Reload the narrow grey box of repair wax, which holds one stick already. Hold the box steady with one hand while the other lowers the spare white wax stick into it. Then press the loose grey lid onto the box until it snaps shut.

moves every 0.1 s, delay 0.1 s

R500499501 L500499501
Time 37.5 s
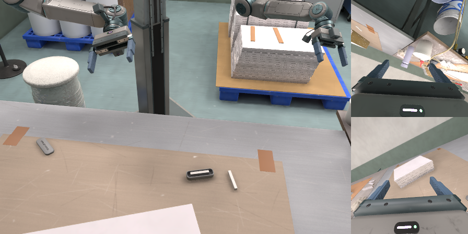C541 R452616438503519402406533503110e364596520 L643650500507551414593528524110e582638615

R500501501 L500502501
R500508501e501511501 L500508501e500509499
R500517502e501520501 L500517501e500518500
R500525502e501528502 L500525501e500525500
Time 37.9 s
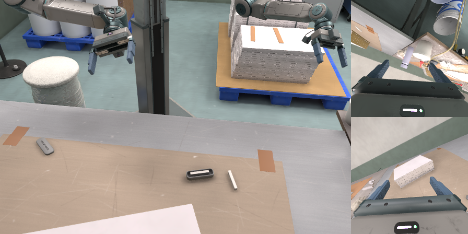C541 R452618438503520402406533503110e365598521 L643652500507551414593528524110e582638615

R500528501e501531504 L500528501e499527500
R500526501e501528502 L500526501e500526500
R500519501e499520494 L499520501e501525500
R500510502e498511493
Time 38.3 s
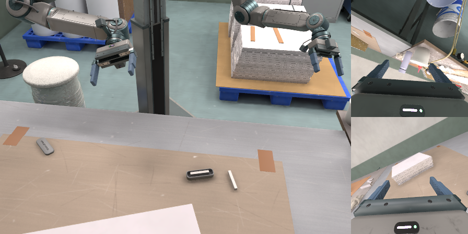C541 R452628438503520402406533503110e365608522 L643662500507551414593529524110e582647615

Re499504495
R499499501 L501499501
hold
hold
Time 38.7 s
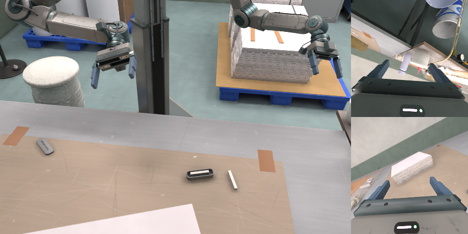C541 R452630438503520402406533503110e364610519 L643663500507551414593528524110e582652615

hold
R503500498502503495460 L498497500500499503460
R506501495505507488460 L495495498501498506460
R511503490508513480460 L491492495501496511460
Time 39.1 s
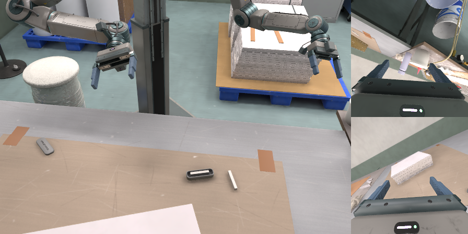C541 R452630438502521402407536506110e365611520 L643663500506551414592530525110e582652615

R514504487510517473460 L489491493502495514500
R518506484511521467468 L487488490502494518460
R520507483512524463500 L485487489503493520476
R522509483512527461500 L484486489504492521500
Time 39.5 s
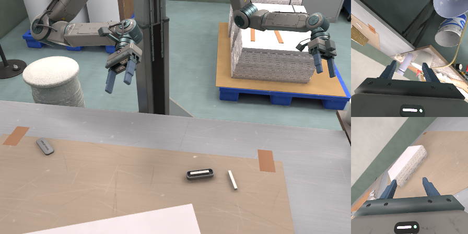C541 R457632432490534406428562530070e379630522 L639660497502554416584545531070e582652612

R522509483511529460500 L483486489504492522500
R522511484510530461500 L483486488505492522500
R521511484510531461500 L483486488505492522500
R521513485510532462500 L481488487505492521500
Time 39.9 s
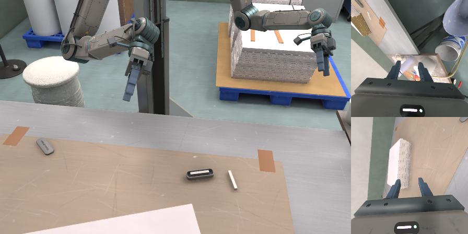C541 R465636426480553418479580557048e404645516 L633655492495558419565563542047e581651605

R521514485510533463500 L481489487505492521500
R521515486510534464500 L480491487506492521500
R521515487509534464500 L480492487507492521500
R521516487509535465500 L480494486507491520500
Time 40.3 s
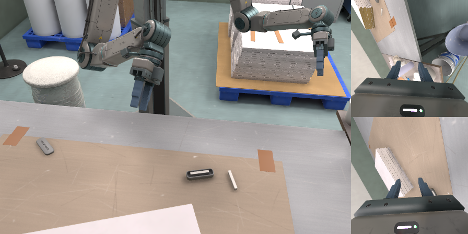C541 R473642420479572435539568562048e421648506 L627652488488562422542574552047e580649597

R521516488510536465500 L479496486507491520500
R521517488511537466500 L479498486507491520500
R521517488512537467500 L479499486508492520500
R521518488513538468500 L479502486509492520500
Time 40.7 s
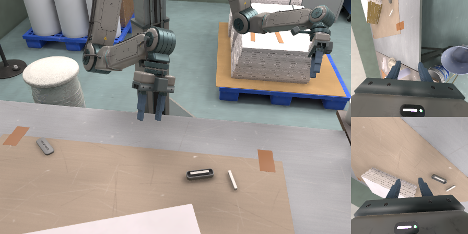C541 R480648415487587452585534540048e429645497 L620651482481565426517576562047e577648590

R522517488514538469500 L479503486509492520500
R522517489516538470500 L479505486510491520500
R522517490517538471500 L480507486510491519500
R522517490518538472500 L480507486511491519500
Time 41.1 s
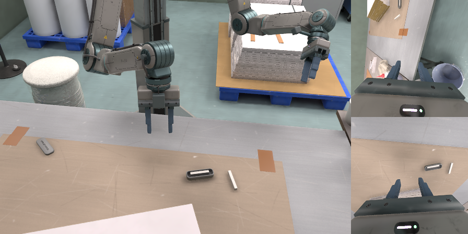C541 R488655411504596471600495499048e431640489 L612653477472567431492570571047e574646582

R522517489520538472500 L481509487511492518500
R522518489522538473500 L481510488511492518500
R522517489523537474500 L481511488512492518500
R523517489525536475500 L481512488513491518500
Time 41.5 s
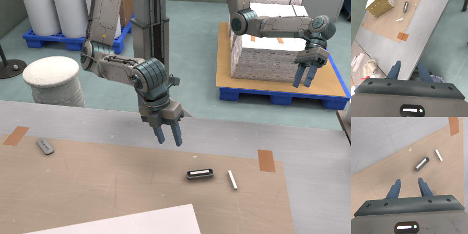C541 R496662407527596489582471450048e431636484 L605657471463569437470555578047e572643576

R522517490527535476500 L481513488513491517500
R521517490529533477500 L482513489514491516500
R519517491529531479500 L482514490514492516500
R517514492526526482500 L484515491515492515500
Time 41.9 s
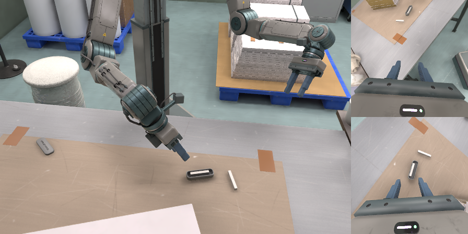C541 R504669402552585503544476413048e433634481 L599662467455570445451533581047e571640570

R514512494522521485500 L485515491514492514500
R510510496517514489500 L487514493513493512500
R507508497512509492500 L489512495511494510500
R504506499507505496500 L492510497509496507500
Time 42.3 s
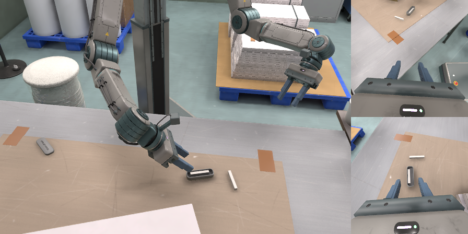C541 R508674400568573510518496402048e436633479 L593668463448571452440510580047e571637565

R502504501503503498500 L494509498506497505500
L497506499503498503500
L498505500
hold
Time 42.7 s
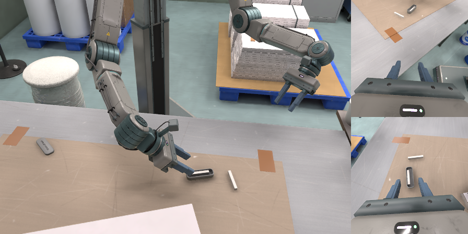C541 R509676399570570511515500401048e437632478 L592671462445571455437500578047e571635562

L500500501500500500500
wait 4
R500498501
hold
hold
hold
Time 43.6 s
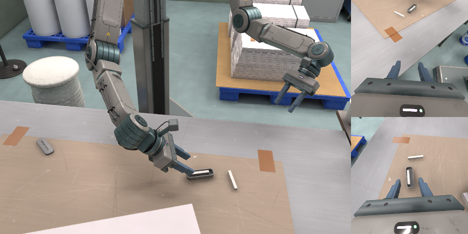C541 R509676399570570510515500401048e437632478 L591672462445571456437500578047e571634562

hold
R501497503 L500497503
hold
R500497503
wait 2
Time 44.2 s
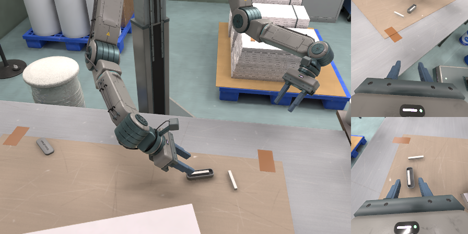C541 R509675400570570510515500401048e437632479 L591671462445571456437500578047e571635562

R500498501
hold
R507501502
R514506503
R522513504500499500500
R524518503
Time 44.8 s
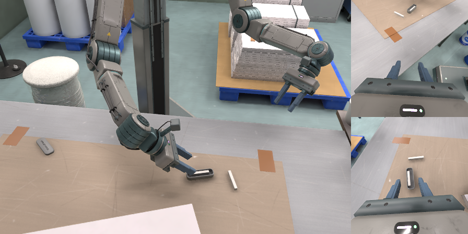C541 R511676400570570511515500401048e439633479 L591671462445571456437500578047e571635562

R520519503
R512518503
R505512502
R501508501
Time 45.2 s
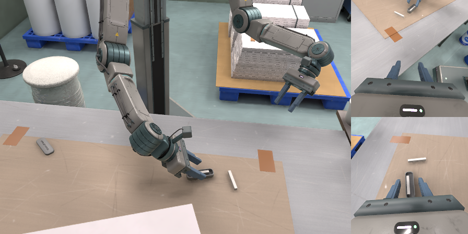C541 R518682400570570511516500401048e446633478 L592672462445571456437500578047e571635562

hold
hold
hold
R500498502500500500476
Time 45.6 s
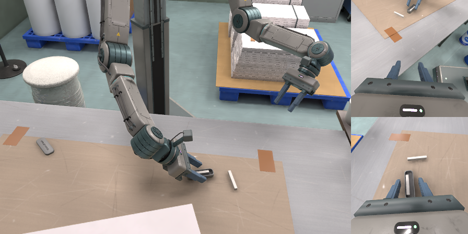C541 R518686400570570511516500401048e447633478 L591671462445571456437500578047e571635562

hold
hold
hold
hold
hold
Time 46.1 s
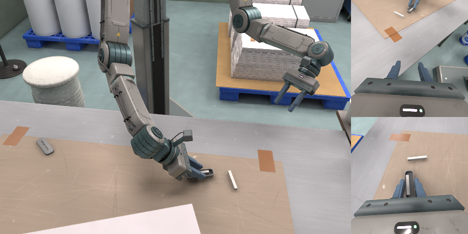C541 R518686401570570511516500401026e447633478 L591671462445571456437500578047e571635562

hold
R500498501500500500497
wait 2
R500493501497500500500
R500487501495499500500
R501480501490499499500
R503476501487498498500
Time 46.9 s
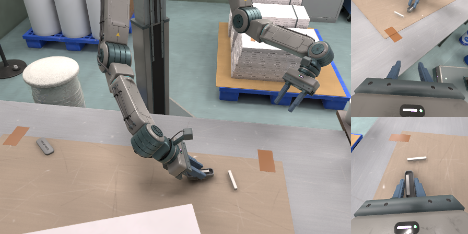C541 R518684400570571510516498401026e446634479 L592672462445571456437500578047e571635562

R508471506485496497500
R515467512487494497500
R528469523491491498500
R540473533496489498500
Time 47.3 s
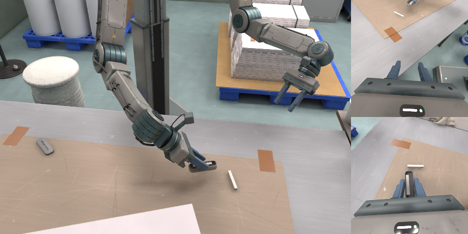C541 R521675402572570501520482404026e442637483 L591671462445571456437500578047e571635562

R548481540499488499500
R551488543500488500500
R551495544500488500500
R551500544500488500500
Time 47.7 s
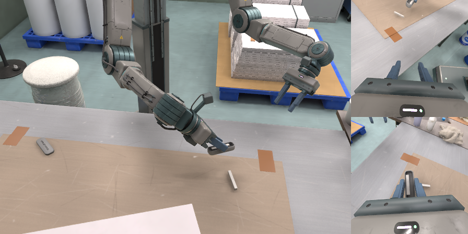C541 R536668414572569509532478408026e450640487 L592672462445571456437500578047e571635562

R550505544500487500500
R550509544500487500500
R549516543501488500500
R546520540502488501500
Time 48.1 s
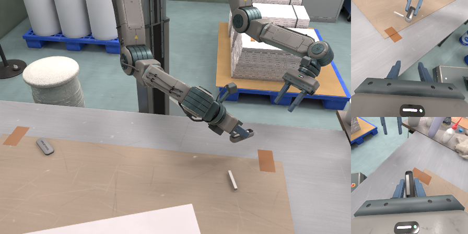C541 R552669427570569518544478413026e465643493 L591671462445571456437500578047e571635562

R537522535506490504500
R527522528511491507500
R518521521513493509500
R511519515512495508500
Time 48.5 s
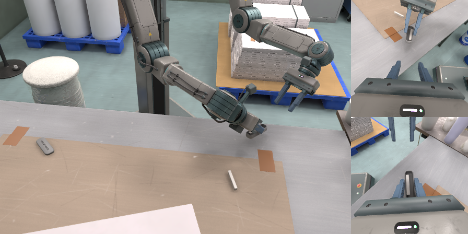C541 R568678442564570533558485420026e479641497 L592671462445571456437500578047e571635562

R506516510508497506500
R503513506504498504500
R501508503
R500505502
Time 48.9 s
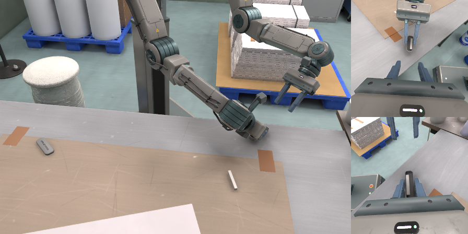C541 R571685446556570544562500422026e486636494 L592672462445571456437500578047e571635562

R499502501500500500500
hold
hold
hold
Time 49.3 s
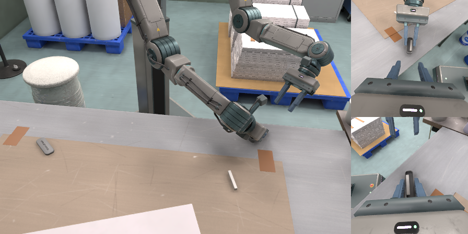C541 R571686446555570545563500422026e487635493 L592671462445571456437500578047e571635562

hold
hold
hold
R499499501
hold
hold
R499499501500500500510
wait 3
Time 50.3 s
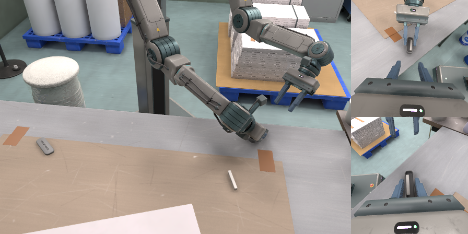C541 R571686446555570545563500422036e487635493 L592671462445571456437500578047e571635562

hold
hold
R498490499 L497497500
R495481497498499500500 L495496498
R491474492490497501500 L492495495
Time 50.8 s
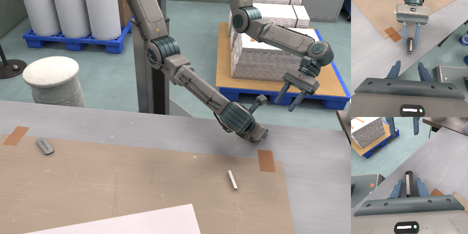C541 R571685445555570545563500422036e486635493 L591671462445571456437500578047e571635562

R488472489481493502500 L490494493
R485473482473490504500 L488494492
R482475476468487505500 L487496491
R479481470466486507500 L485498489
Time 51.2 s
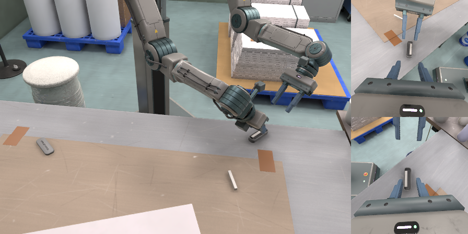C541 R567676440550581531569484430036e484638495 L588670459445571456437500578047e569634561

R477485467465485508500 L483500487
R476489464465484510500 L482502487
R475491463466484511500 L483504487
R475494463467484512500 L484505489
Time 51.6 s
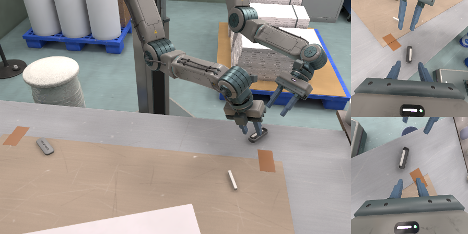C541 R559671428538593502583467455036e483639497 L582671455445571456437500578047e566632558

R475496463467483513500 L487506491
R475498463468483515500 L490507493
R476499463468483516500 L491507495
R477502465470484517500 L494507496
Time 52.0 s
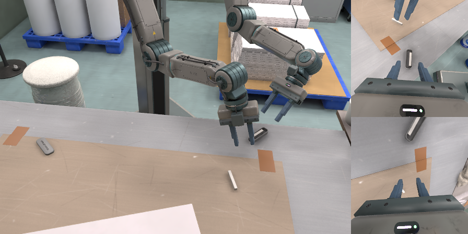C541 R550670414525592471594470487036e482642499 L578673451445571456437500578047e564631555

R478504467471485518500 L496506498
R481505472475488516500 L498504499
R485507479480490514500 L498503500
R490508486486493511500 L499502501
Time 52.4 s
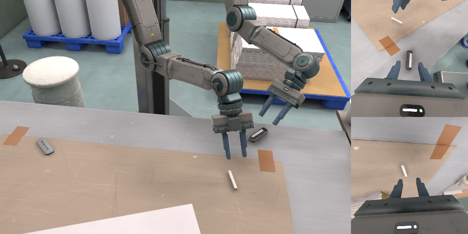C541 R542672403515582445599489511036e479644503 L576676450445571456437500578047e563630554

R494508491490495507500 L499501502
R496507495494498504500 L500501502
R498504498
R499501500
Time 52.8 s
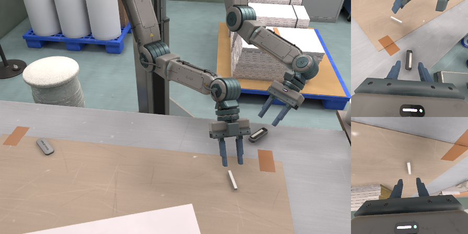C541 R540675399511577437599499517036e478646505 L576677450445571456437500578047e563630554

hold
hold
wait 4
R501506502 L497505499
R501513502 L495513497
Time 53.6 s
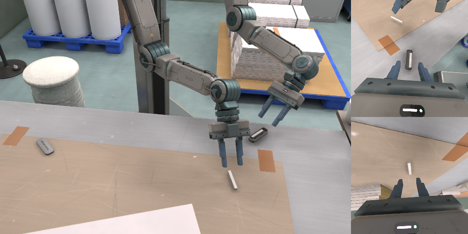C541 R540676399511577437599500517036e478646505 L576677450445571456437500578047e563630554

R502521503500499500500 L494520495500500501500
R502522502 L495523496
R501520501 L496520497
R501514501 L497515500
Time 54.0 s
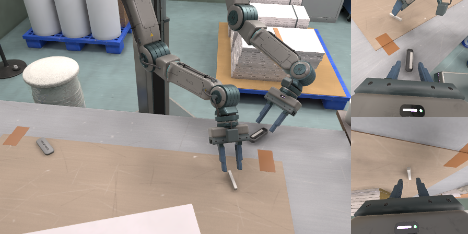C541 R541682399511577437598500518036e478646506 L574683448445571456437500578047e565628552

R500508501 L499508501
R500504501 L500504502
L500501501
hold
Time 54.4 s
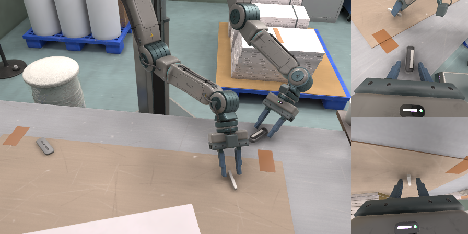C541 R541687399511577437598500518036e478646506 L574688447445570456437499578047e566626551

R500499501
hold
hold
hold
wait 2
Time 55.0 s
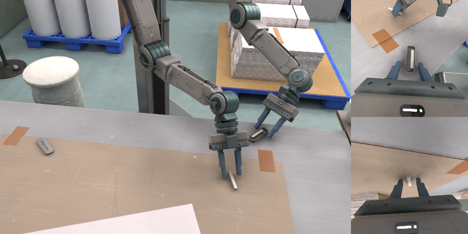C541 R541687399511577437598500518036e478646506 L574688447445570456437500578047e566626551

L499498502
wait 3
R500498501500500501472 L500498502500500500477
hold
hold
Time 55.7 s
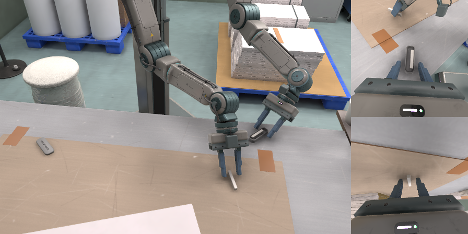C541 R541687399511577437598500518036e479646506 L573688447445570456437500578047e566626551

hold
hold
hold
hold
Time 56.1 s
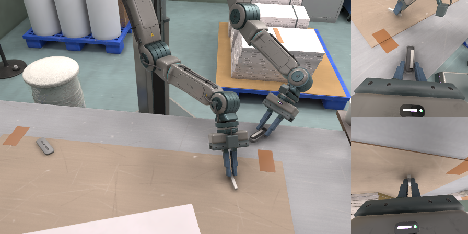C541 R541687399511577437598501518008e479646505 L574688447445571456437499578026e566626551

hold
R500489502 L499499502500500500497
R501480502500498500500
R503475503500493500500
R504477504501487500500
R506479507501482500500
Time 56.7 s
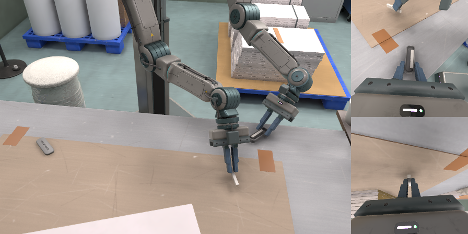C541 R541682399513577437598501520008e478646505 L574688447445570456437499578026e566626551

R507481509501479500500
R509483512501478500500
R510485514501477501500
R512487516501477501500
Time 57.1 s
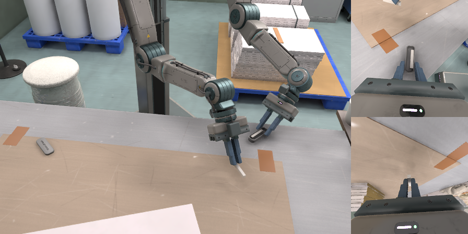C541 R543677402525578442592500540008e474647505 L573688447445570456437499578026e566626551

R513488516501477501500
R513490517502477501500
R513491518502477501500
R513492519501477501500
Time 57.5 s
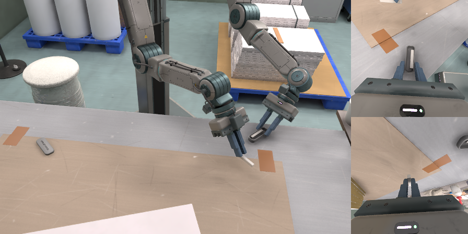C541 R548672408540579454575501566008e472647503 L573688447445570456437499578026e566626551

R513493520501477501500
R513494520501477501500
R513495520501477501500
R512496520501477501500
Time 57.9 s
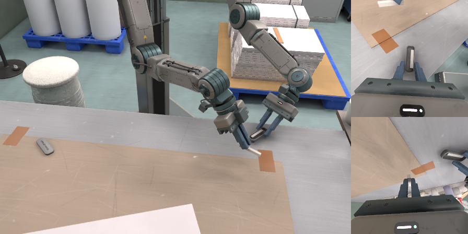C541 R552670413549580466556501583008e471647502 L573688447445570456437499578026e566626551

R512497520501477501500
R512497520501477501500
R512498521500477501500
R512499521500477502500
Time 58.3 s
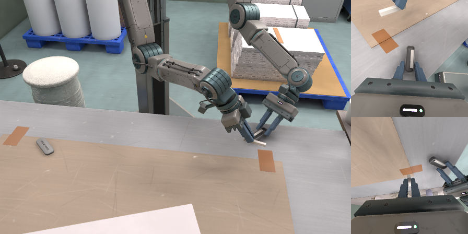C541 R557669421556581484527500596008e473645500 L573688447445570456437499578026e566626551

R512500521500477502500
R512500521500477502500
R511501520500477501500
R510502520500477501500
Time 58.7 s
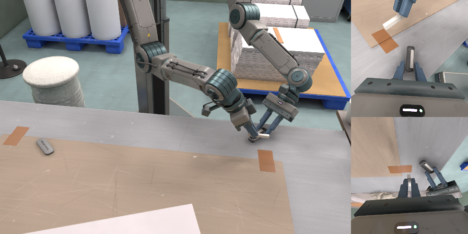C541 R561670427557582498503501600008e476643499 L573688447445570456437499578026e566626551

R510504519500477501500
R509505519500477502500
R508508519500477502500
R507509517500478502500
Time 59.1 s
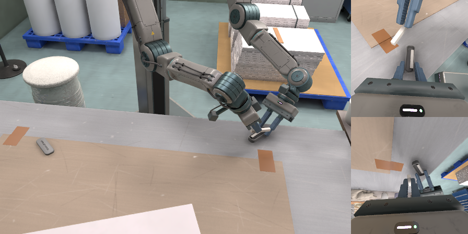C541 R564671434554583514475500597008e481640497 L573688447445570456437499578026e566626551

R506511515499479501500
R504511511499481501500
R503510508499484501500
R501509506500488501500
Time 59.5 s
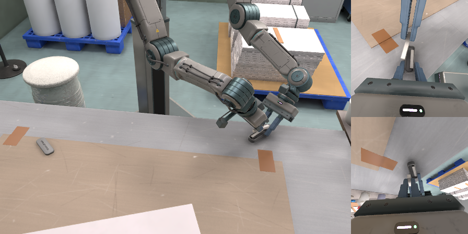C541 R567676439546584528447500585008e486637496 L573688447445570456437499578026e566626551

R501508504500492500500
R500507503500496500500
R500505501499498500500
hold
